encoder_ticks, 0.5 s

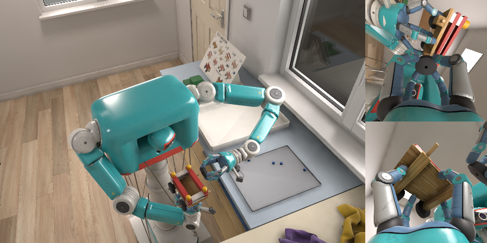R joints 33 -6 -46 58 20 98 -51, 384 0 303, 0 0 100, -100 0 0, 93, tips 0 -53 123, 39 0 123, 0 53 123, -41 0 124. L joints 48 73 -64 126 4 28 -47, 343 95 306, 0 -100 0, 92 0 40, 38, tips 0 26 122, 26 0 122, 0 -26 122, -26 0 122. Torso joints 473. Base. Camera 919 -254 1203, -66 31 -68, 48 88 -6
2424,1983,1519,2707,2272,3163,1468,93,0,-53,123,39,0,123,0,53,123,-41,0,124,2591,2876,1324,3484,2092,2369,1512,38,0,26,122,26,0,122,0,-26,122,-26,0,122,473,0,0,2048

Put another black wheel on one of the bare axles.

2424,1984,1519,2709,2272,3161,1468,78,0,-11,113,-10,2,94,0,-2,103,8,2,95,2597,2874,1318,3488,2096,2360,1509,23,0,14,118,9,0,115,0,-8,115,-10,1,115,473,0,0,2048
